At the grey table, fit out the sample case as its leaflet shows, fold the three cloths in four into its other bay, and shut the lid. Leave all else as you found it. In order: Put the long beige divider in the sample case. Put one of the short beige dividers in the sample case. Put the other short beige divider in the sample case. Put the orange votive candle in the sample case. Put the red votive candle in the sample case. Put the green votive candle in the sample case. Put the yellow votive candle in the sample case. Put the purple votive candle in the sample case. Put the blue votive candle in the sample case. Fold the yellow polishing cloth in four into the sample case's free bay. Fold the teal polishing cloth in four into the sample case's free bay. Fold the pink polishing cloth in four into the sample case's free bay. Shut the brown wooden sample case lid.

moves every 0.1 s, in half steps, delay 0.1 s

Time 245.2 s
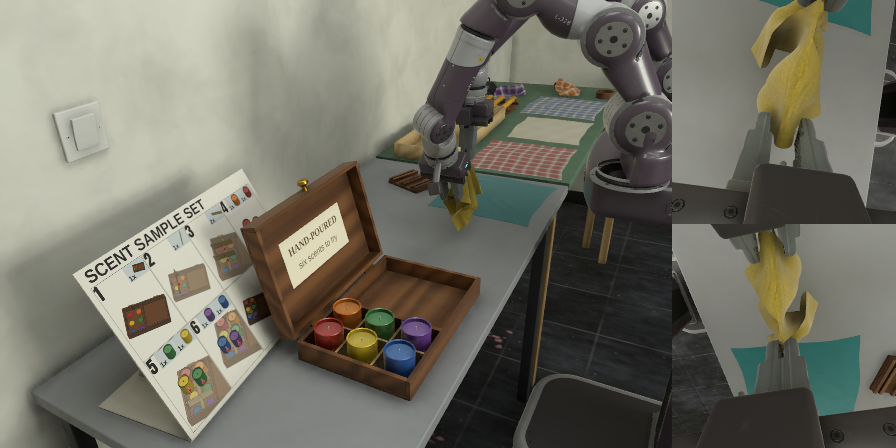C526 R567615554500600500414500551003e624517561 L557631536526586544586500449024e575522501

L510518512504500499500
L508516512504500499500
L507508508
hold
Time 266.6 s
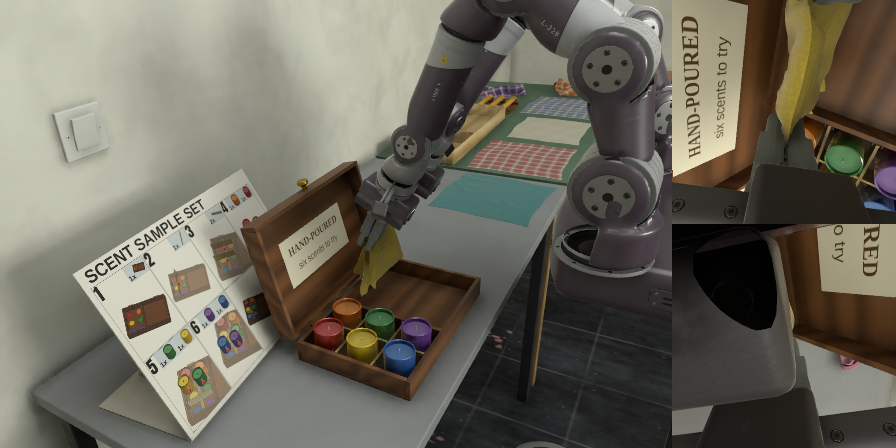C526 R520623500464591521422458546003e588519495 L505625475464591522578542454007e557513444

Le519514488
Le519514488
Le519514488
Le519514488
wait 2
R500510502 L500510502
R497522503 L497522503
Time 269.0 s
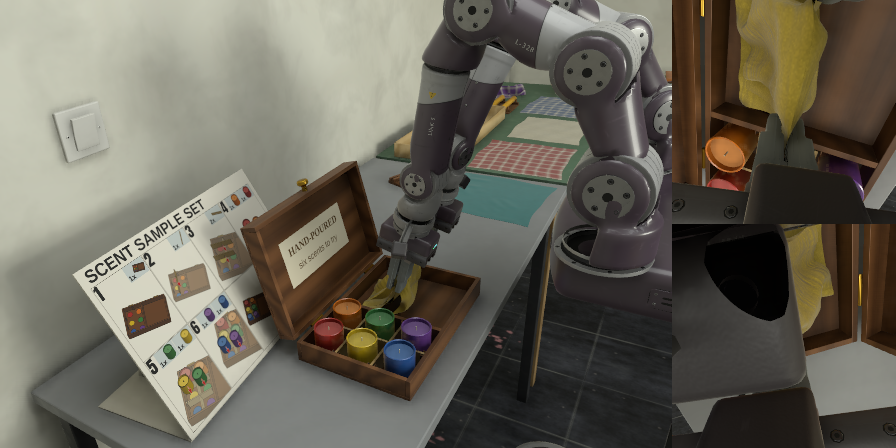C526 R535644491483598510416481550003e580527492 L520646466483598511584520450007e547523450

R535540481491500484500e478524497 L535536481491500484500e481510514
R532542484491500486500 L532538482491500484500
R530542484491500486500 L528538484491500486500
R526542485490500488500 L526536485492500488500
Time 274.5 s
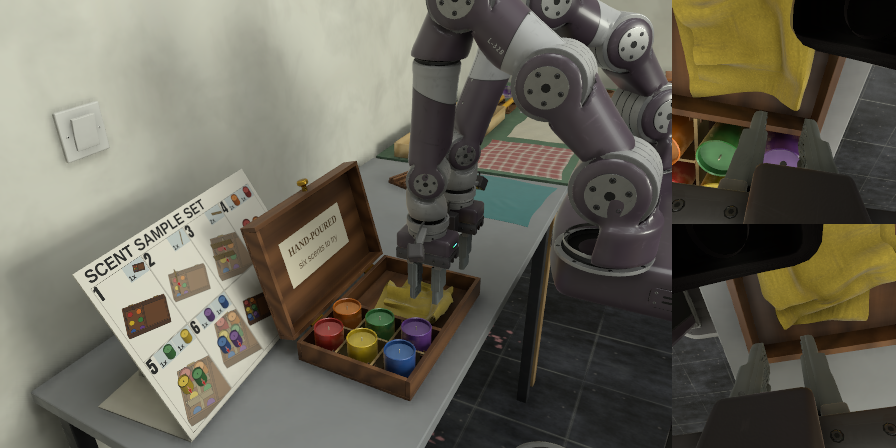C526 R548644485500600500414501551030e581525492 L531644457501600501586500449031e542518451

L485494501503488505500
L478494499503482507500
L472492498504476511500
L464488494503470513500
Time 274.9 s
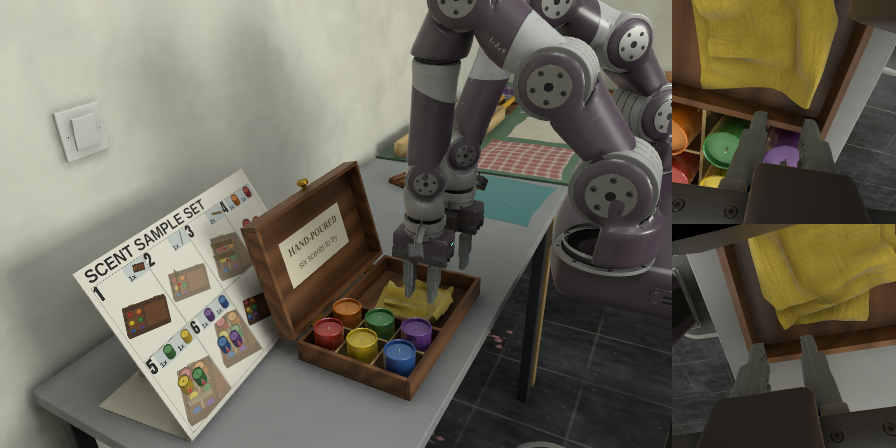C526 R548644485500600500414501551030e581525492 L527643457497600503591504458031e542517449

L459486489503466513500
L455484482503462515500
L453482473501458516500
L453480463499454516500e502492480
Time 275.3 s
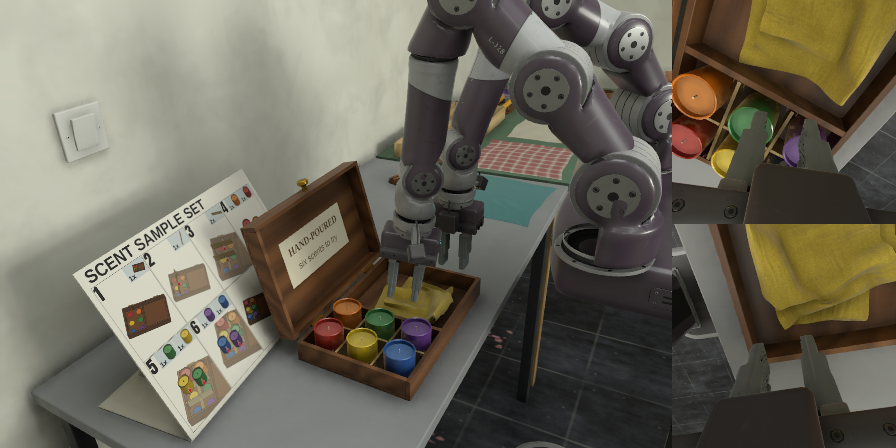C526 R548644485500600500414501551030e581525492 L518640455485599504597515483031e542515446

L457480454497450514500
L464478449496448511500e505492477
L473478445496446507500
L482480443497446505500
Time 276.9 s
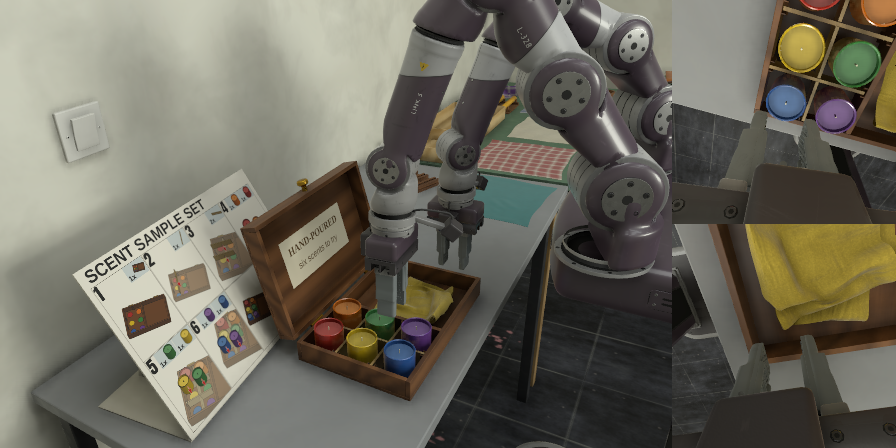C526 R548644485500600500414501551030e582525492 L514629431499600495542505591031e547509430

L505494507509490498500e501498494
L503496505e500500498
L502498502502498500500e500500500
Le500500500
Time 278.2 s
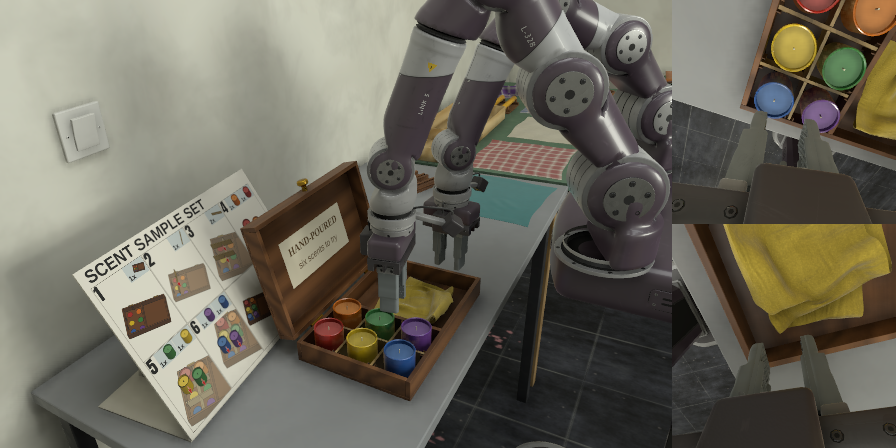C526 R545645486500600500423500564030e580526493 L515629432500600500536500593031e547509429

R480504506500534500500
R481502504500536500500
R481502504500536500503
R480502506500536500500
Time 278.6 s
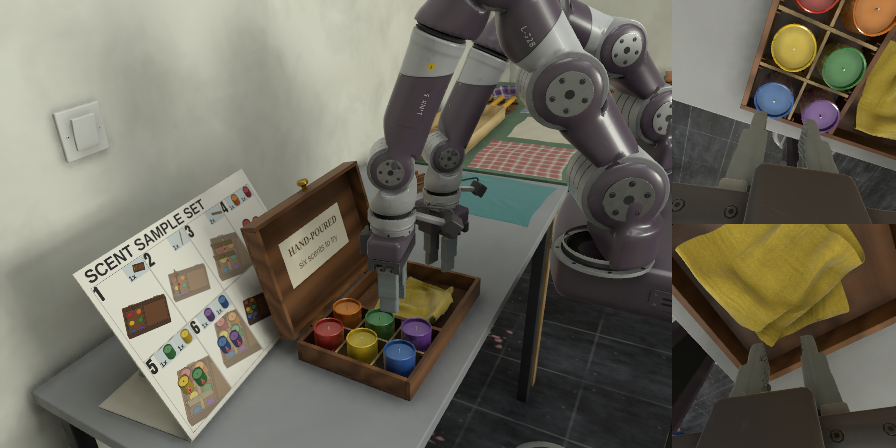C526 R541646487501600500443501582032e578529493 L515629432500600500536500593031e547509429

R478502506500536502500
R480504506500536502500
R480504506500536502500
R478502506500536500500
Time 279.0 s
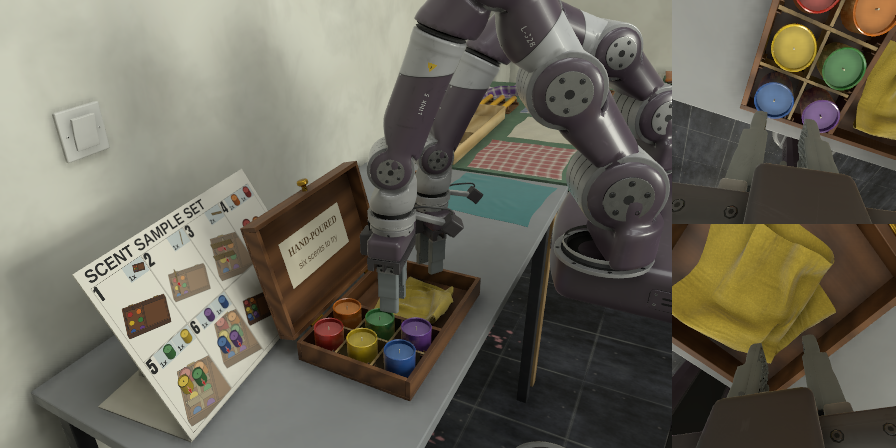C526 R536647488500600500463500593033e576531494 L515629432500600500536500593031e547509429

R479502504500536500500
R481502504500536500500
R480502506500536502500
R478502506500536502500
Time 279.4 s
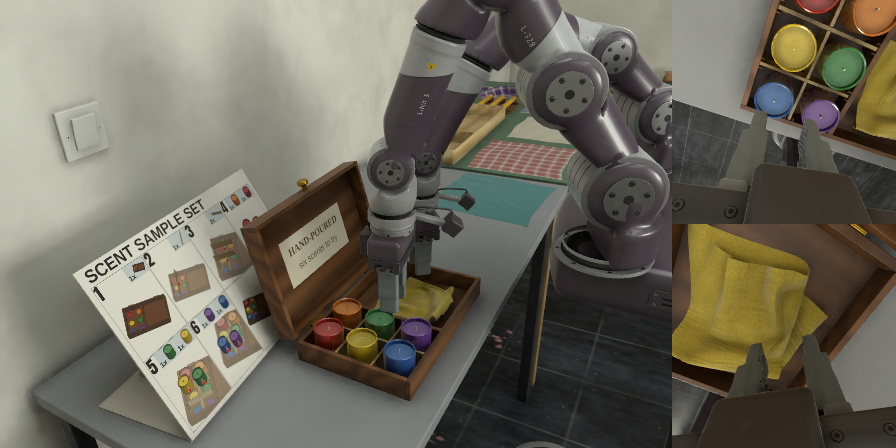C526 R532647488500600500489500599033e574534495 L515629432500600500536500593031e547509429

R478502506500534500500
R480504506500534500500
R480504506500536502503
R481502504500536502500
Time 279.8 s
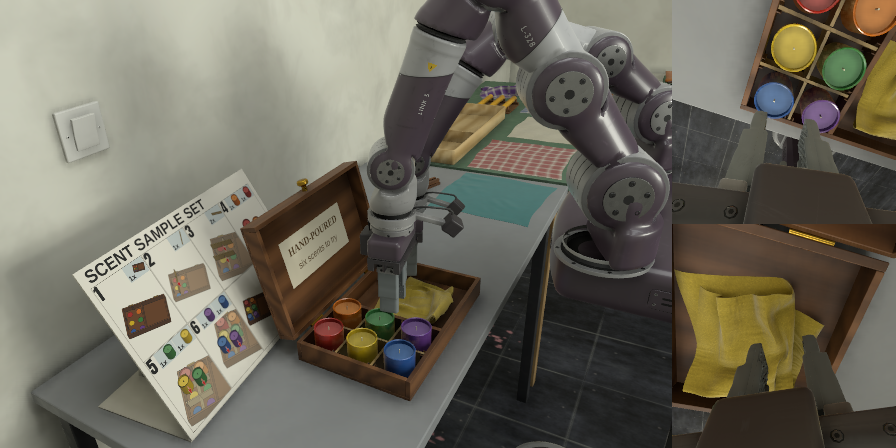C526 R527649490500600500515500599033e572537495 L515629432500600500536500593031e547509429

R479502504500536502500
R478504506500536500500
R480506506500534500500
R482524506500528500500
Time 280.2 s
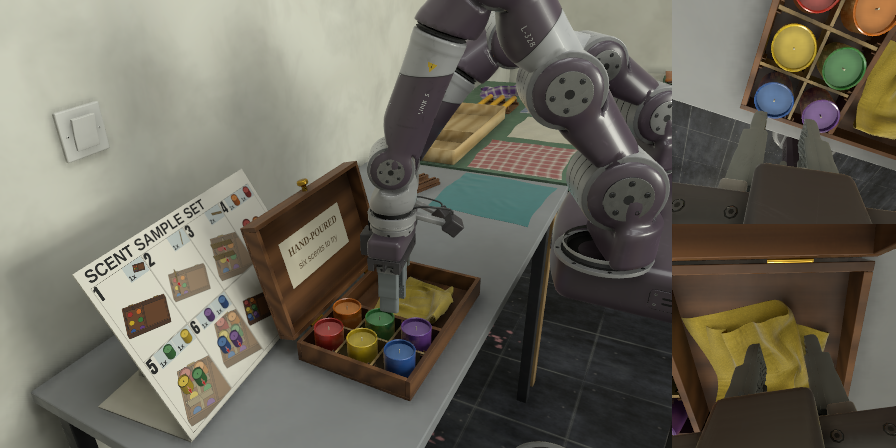C526 R521650491500600500543500590036e569541496 L515629432500600500536500593031e547509429

R484542507500520502500
R489548506500510502500
R493542505
R497532503
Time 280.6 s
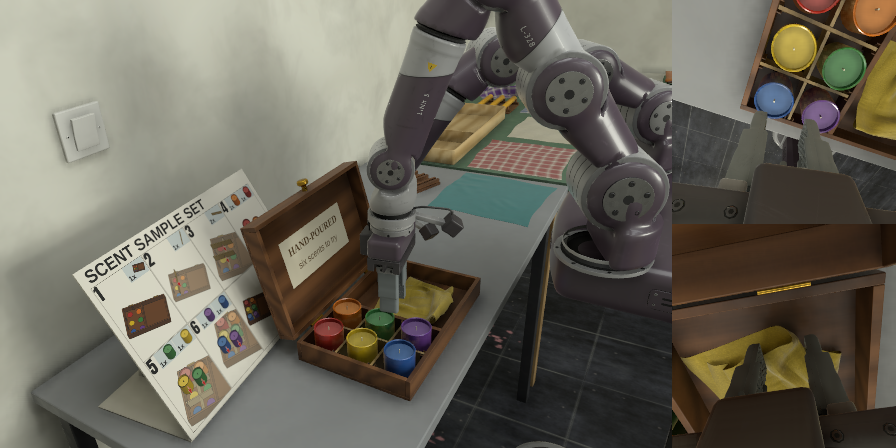C526 R518658492500600500551500586036e566547496 L515629432500600500536500593031e547509429

R500522502
R500510502
hold
R504498501500500500497
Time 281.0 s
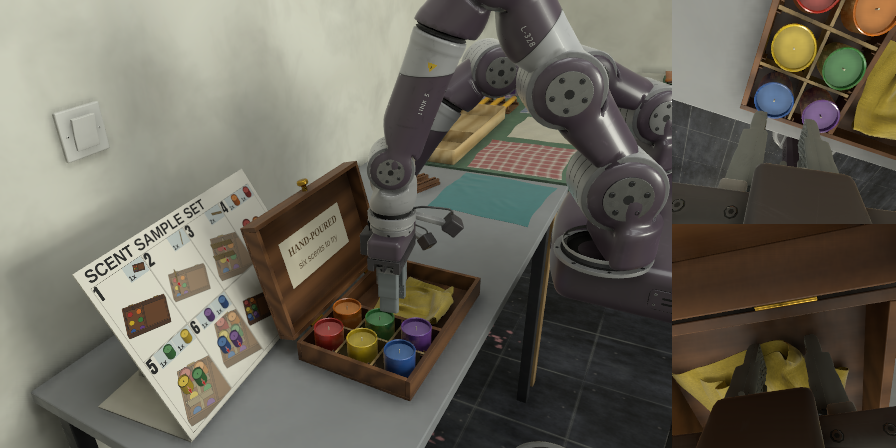C526 R518662492500600500551500586037e564552497 L515629432500600500536500593031e547509429

R504498501500500500509
hold
hold
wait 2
R502500500500500500490
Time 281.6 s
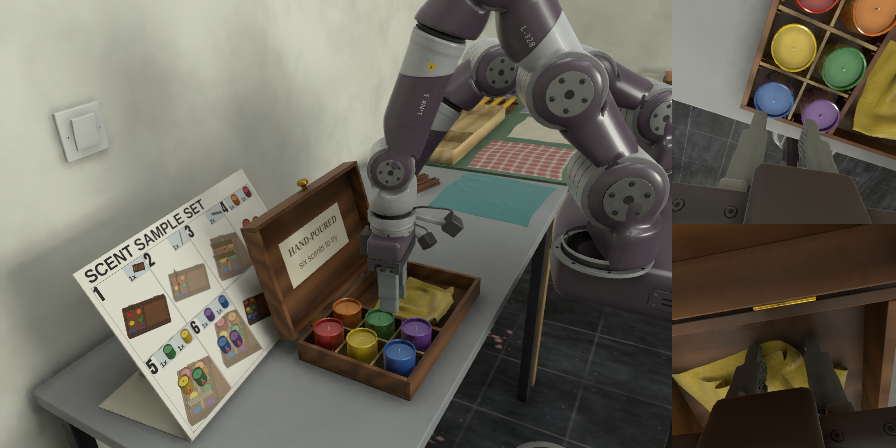C526 R518662492500600500551500586035e564552497 L515629432500600500536500593031e547509429

hold
hold
hold
R502498500500500502490
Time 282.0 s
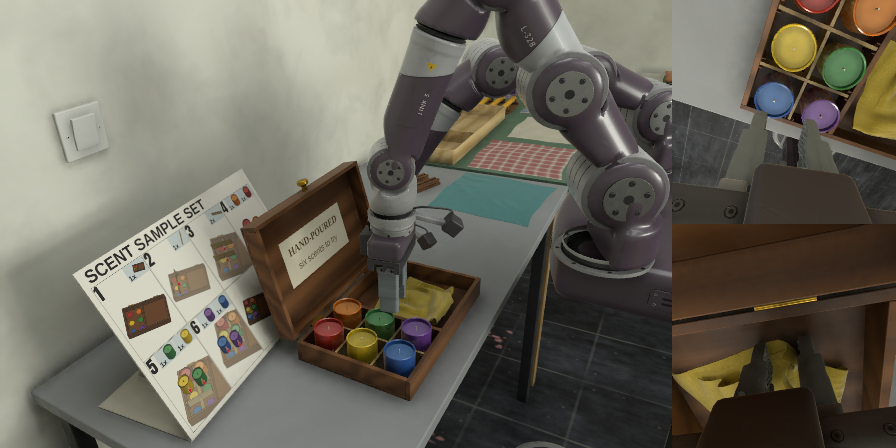C526 R518662492500600500551500586026e564552497 L515629432500600500536500593031e547509429

hold
R502498500500500500500
hold
R502500500500500500492
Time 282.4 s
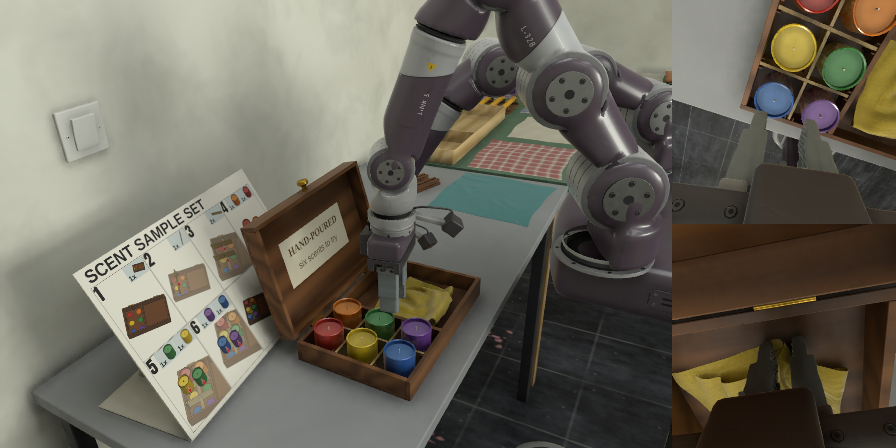C526 R518662492499600500551500586016e564552497 L515629432500600500536500593031e547509429

hold
R504500501
hold
hold
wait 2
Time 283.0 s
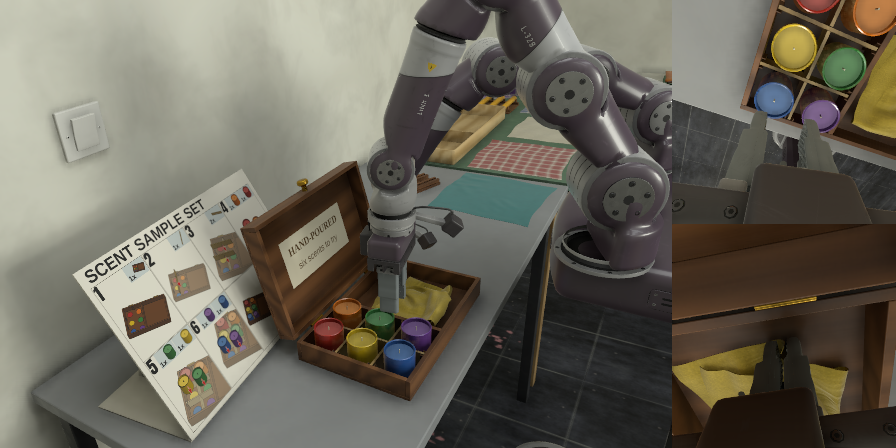C526 R518662492499600500551501586007e564552497 L515629432500600500536500593031e547509429

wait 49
R505492503
R507482506
R508476510500500500495
R509474514
R514482519
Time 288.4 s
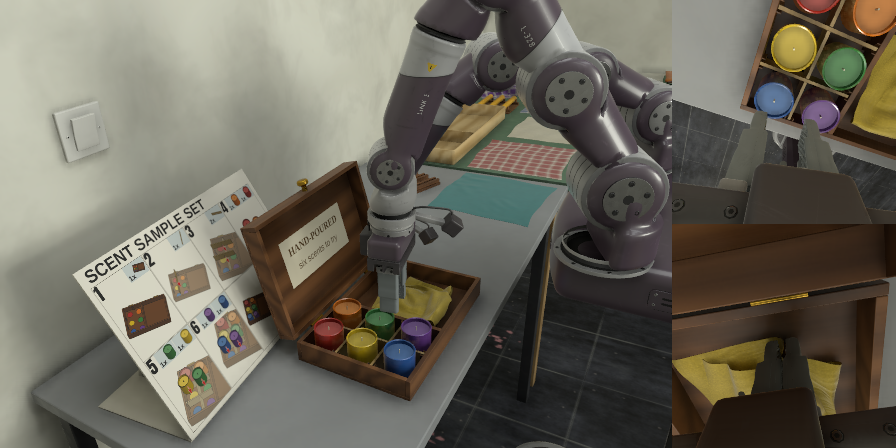C526 R519659493499600500551500586002e565549497 L515629432500600500536500593031e547509429

R515490524
R517500524
R516508522
R513514517
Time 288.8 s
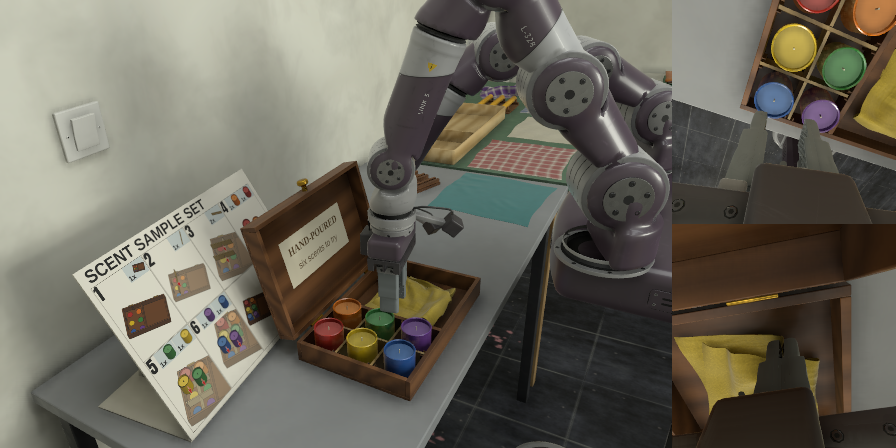C526 R521657498500600500551501586002e567546500 L515629432500600500536500593031e547509429

R510514512
R505508507
hold
hold
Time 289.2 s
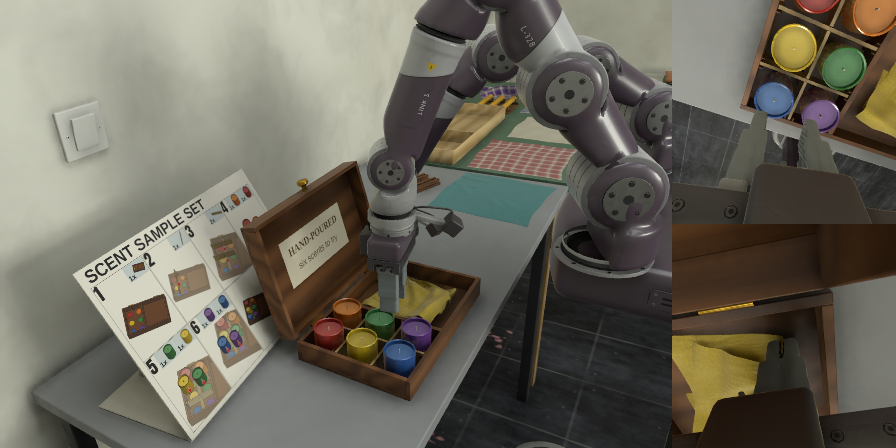C526 R523660500500600500551500586002e566547502 L515629432500600500536500593031e547509429

hold
R502500500500500500512
R502500500500500500526
hold
R502496500
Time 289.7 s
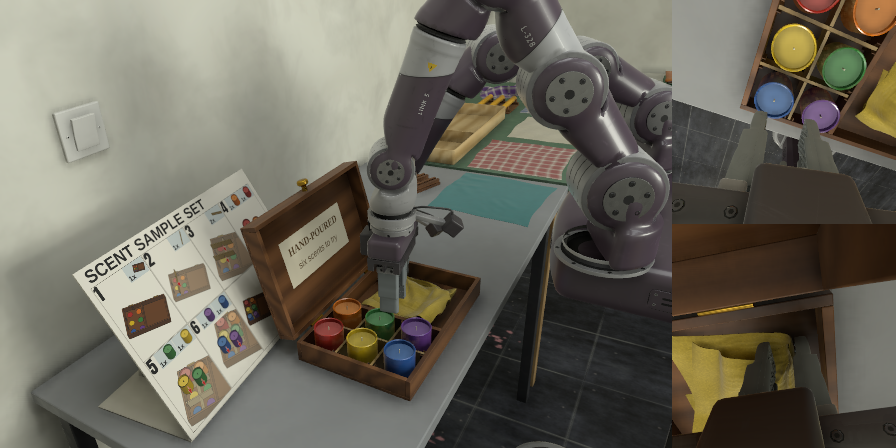C526 R523660500500600500551500586028e566547502 L515629432500600500536500593031e547509429

R504482501
R502468498
R497462487
R491464474
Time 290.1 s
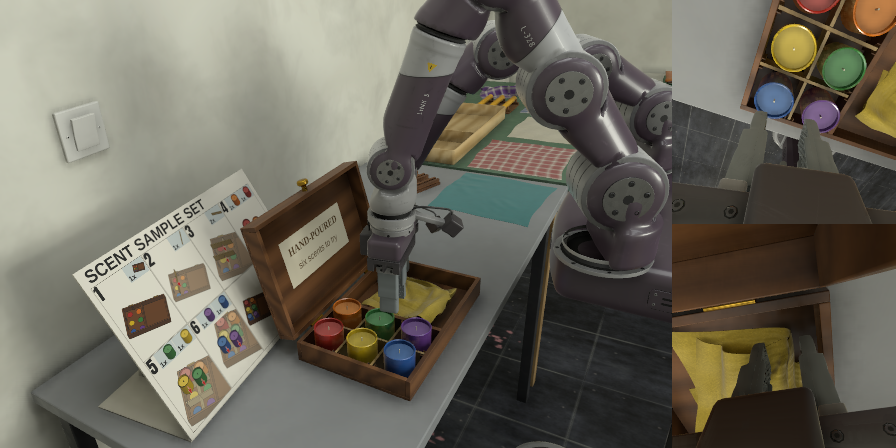C526 R523656500500600500551501586028e568544501 L515629432500600500536500593031e547509429

R484474462
R481486455
R481492457
R484494462
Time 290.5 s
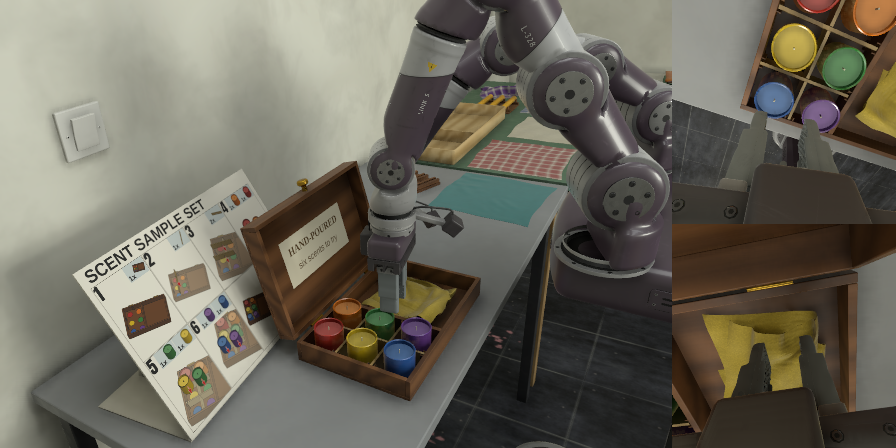C526 R519652493500600500551500586028e568543497 L515629432500600500536500593031e547509429

R488496471
R492496478
R496498489
hold
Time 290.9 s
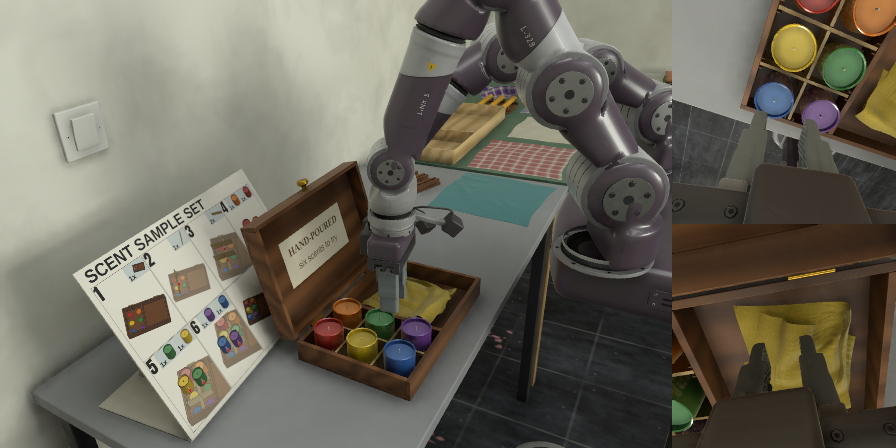C526 R516651486500600500551500586028e567546494 L515629432500600500536500593031e547509429

hold
hold
R508506510500508500504
R514514521500514500506
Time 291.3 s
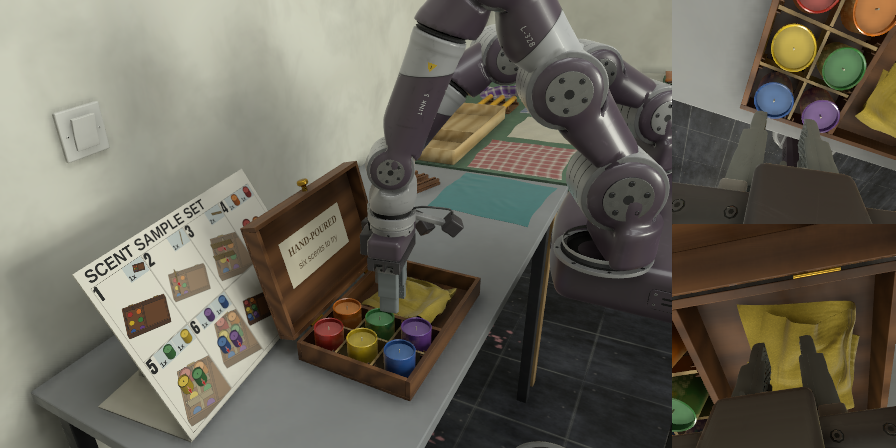C526 R516652486500600500553500585031e567546494 L515629432500600500536500593031e547509429

R517524526500518502500
R515528526500518502500
R513532517500512500500
R507530508
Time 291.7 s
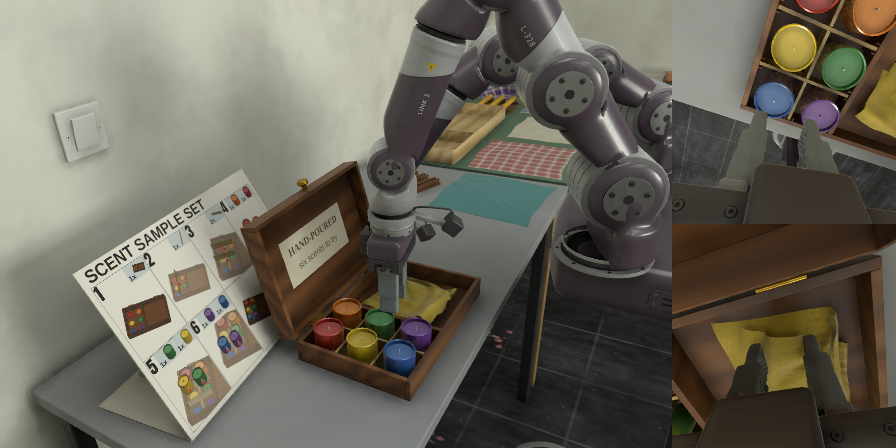C526 R519657491499600500562501579034e566547496 L515629432500600500536500593031e547509429

R503524503
R502516500
R502506500
hold
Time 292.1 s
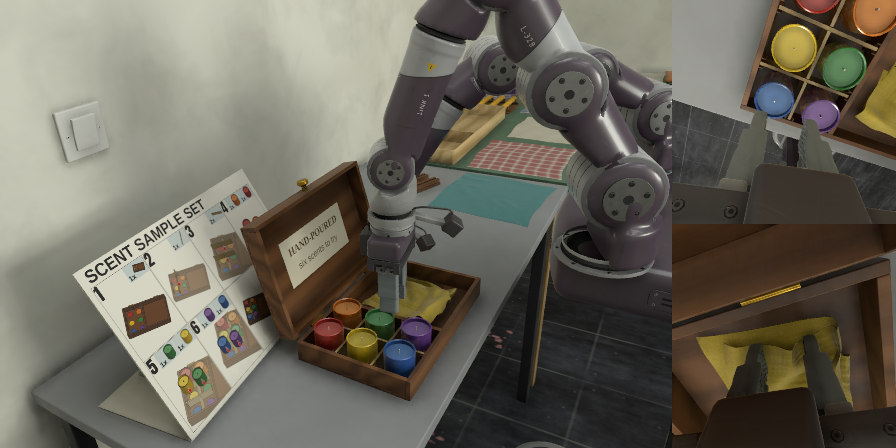C526 R519662491500600500562500578034e565551496 L515629432500600500536500593031e547509429

hold
R502498500500502500490
hold
hold
hold
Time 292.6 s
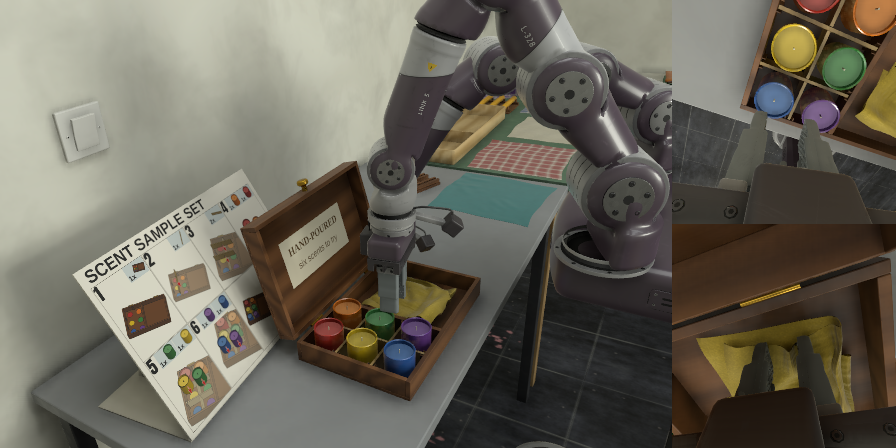C526 R519662491500600500563500578024e565551496 L515629432500600500536500593031e547509429

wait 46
R502498500500500500490
hold
hold
hold
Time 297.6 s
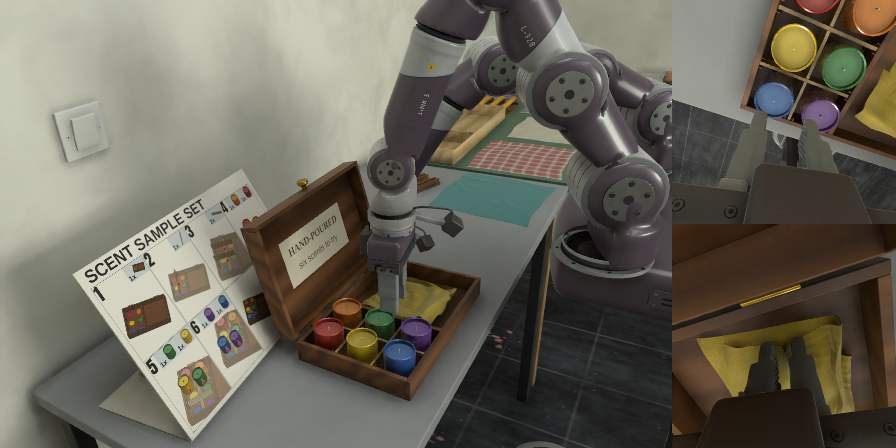C526 R519662491500600500563500578014e565551496 L515629432500600500536500593031e547509429

R504498501500500502493
hold
R502498500500500500504
hold
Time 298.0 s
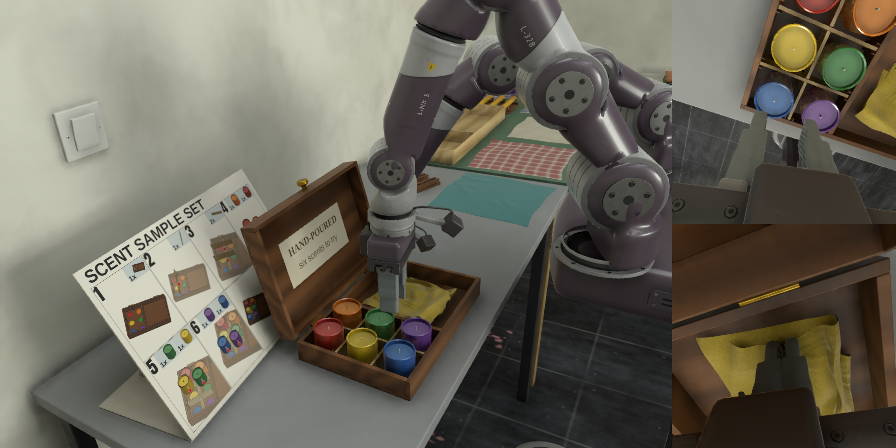C526 R519662491499600500563501578005e565551496 L515629432500600500536500593031e547509429

R502498500500500500495
hold
hold
hold
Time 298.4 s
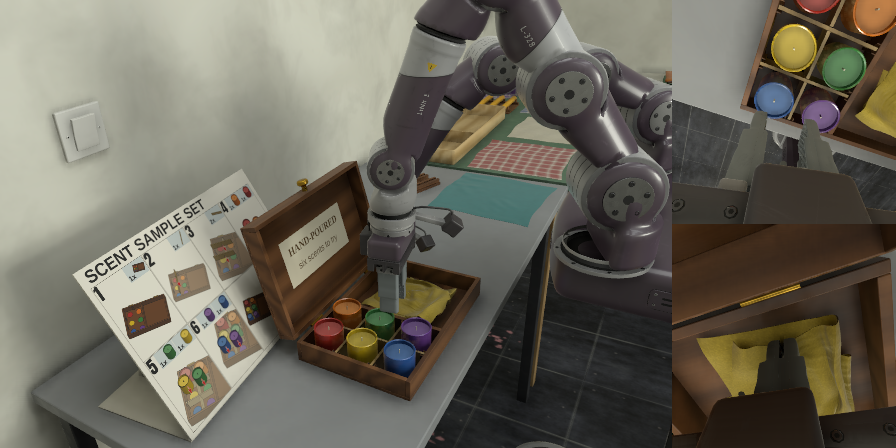C526 R519662491500600500563500578002e565551496 L515629432500600500536500593031e547509429

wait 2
R504490501
R503480503
R505470505
R505466505
R505466503
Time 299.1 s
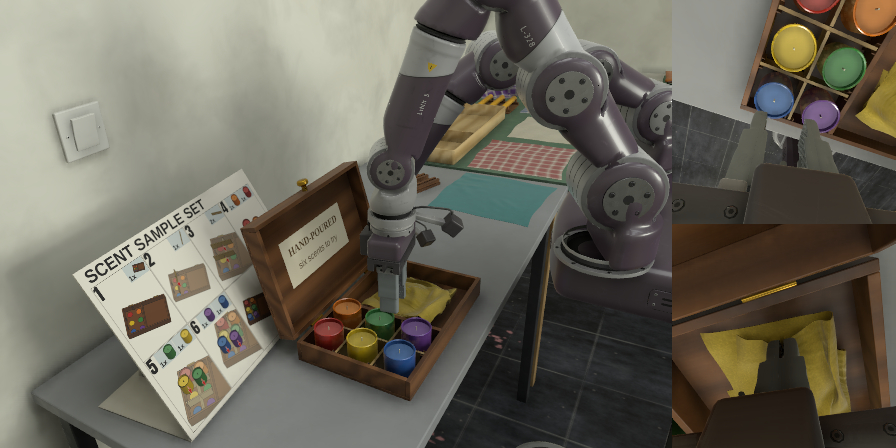C526 R519658492499600500563501578002e566547497 L515629432500600500536500593031e547509429

R505472503
R503484503
hold
R502498500
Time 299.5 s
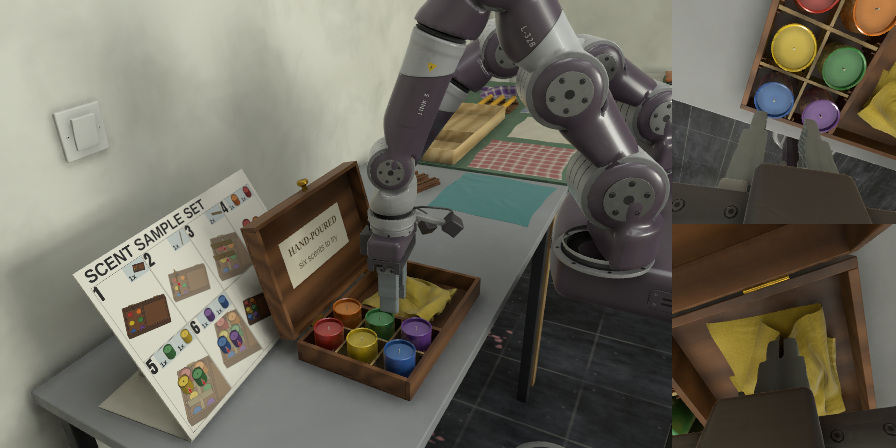C526 R520653492500600500563500578002e567544497 L515629432500600500536500593031e547509429

hold
R502498500500498500500
R504496501500494500500 L503500507500508500500
R505494503500490500500 L501502513500516500500
R509492506500484500500 L500504520500524500500
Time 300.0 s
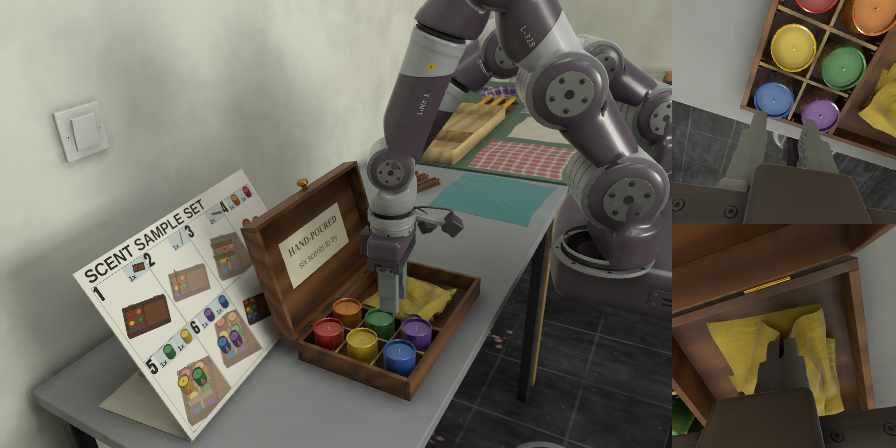C526 R520653492500600500561500579002e568544497 L515629433500600500539500592031e546509430

R511490506500480500500 L499506524500530500500
R513488507500478500500 L500508527500534500500
R513488507500478500500 L500510529500536502503
R511488506500476500500 L498510528500536502500
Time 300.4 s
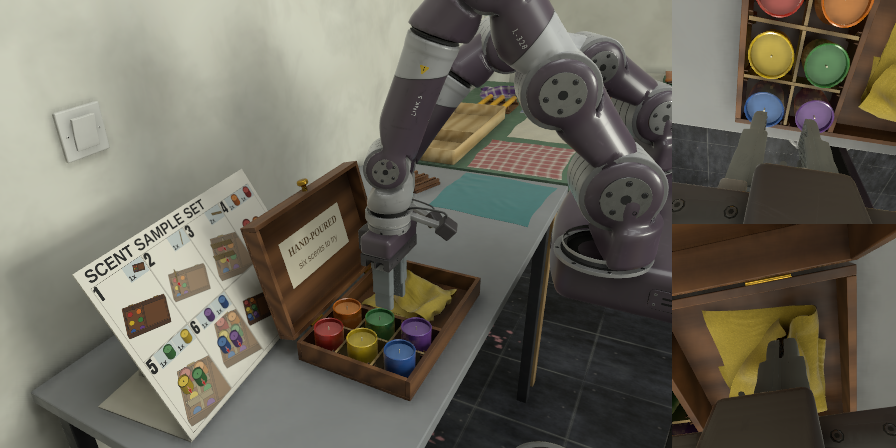C526 R522651494500600500549500587002e569541498 L514631438501600500558500581031e545511433

R512488509500476500500 L498508528500536500500
R512488509500476500500 L498508528500536500500
R511488506500476500500 L500508529500536500500
R513490507502476500500 L498508528502536500500
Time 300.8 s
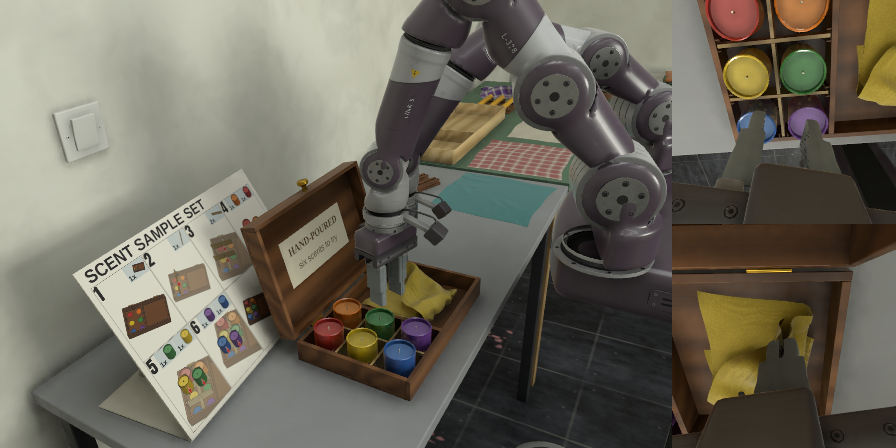C526 R523649495500600499535501594002e570539499 L513633443500600500576500565034e543512436

R513488507502476500500 L498508528502536500503
R511488506500476500500 L500510529500536500500
R513490507500474498500 L500510531500536502500
R515492507500472500500 L499510533500534502500
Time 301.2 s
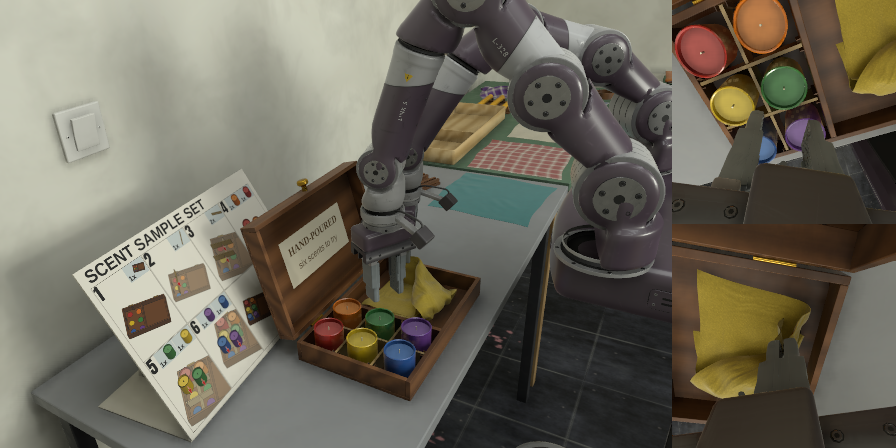C526 R525647496499600500518500598002e572537500 L512635449501600500590500543037e541515440

R517492508500468500500 L499512533500536500500
R519496506500466500500 L501512535502536500500
R517496506500466500500 L501514535502536500500
R517496506500464500500 L501514535500536500500
